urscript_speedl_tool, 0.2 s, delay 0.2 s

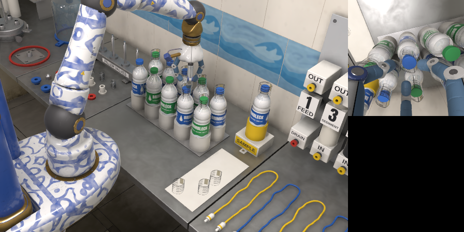R 78 764 1170, -1 100 0, -3 0 100, 40, tips 0 -28 147, 25 15 147, -23 14 147. Base. Camera 1027, 2 62 78, 100 -4 0

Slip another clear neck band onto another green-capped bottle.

speedl(in_tool([-0.084, -0.208, 0.000, -0.01, -0.01, -0.26]), a=5)
rq_move(162)
set_thumb([0.000, 0.000, 0.000])
set_index([0.000, 0.000, 0.000])
set_middle([0.000, 0.000, 0.000])
set_base([0.000, 0.000, 0.00])
